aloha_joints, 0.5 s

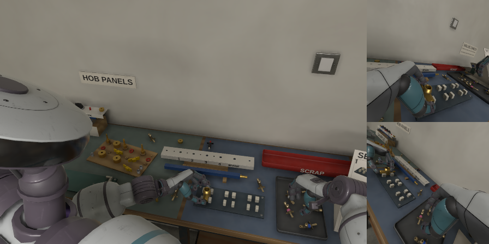R joints 62 64 -54 98 90 -48 -23, 700 -322 102, 3 12 -99, 70 70 11, 39, tips 21 28 153, 30 88 154, 6 88 155. L joints 22 32 -36 119 4 -39 80, 606 3 40, 30 -71 -64, -95 -21 -21, 28, tips 21 -24 153, 22 -90 154, 9 -55 79. Torso joints 527. Base. Camera -62 -386 954, 66 47 -59, 56 -83 -3
[0.378, 0.558, -0.624, 2.082, 0.078, -0.673, 1.402, 0.24, 0.021, -0.024, 0.153, 0.022, -0.090, 0.154, 0.009, -0.055, 0.079, 1.084, 1.109, -0.949, 1.710, 1.570, -0.834, -0.394, 0.33, 0.021, 0.028, 0.153, 0.030, 0.088, 0.154, 0.006, 0.088, 0.155, 0.527, 0.000, 0.000, 0.000]

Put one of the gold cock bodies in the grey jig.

[0.374, 0.558, -0.626, 2.071, 0.067, -0.655, 1.407, 0.11, 0.023, -0.053, 0.146, 0.026, -0.063, 0.147, 0.009, -0.055, 0.079, 1.083, 1.108, -0.950, 1.709, 1.569, -0.833, -0.394, 0.33, 0.022, 0.028, 0.153, 0.030, 0.088, 0.154, 0.006, 0.088, 0.155, 0.527, 0.000, 0.000, 0.000]
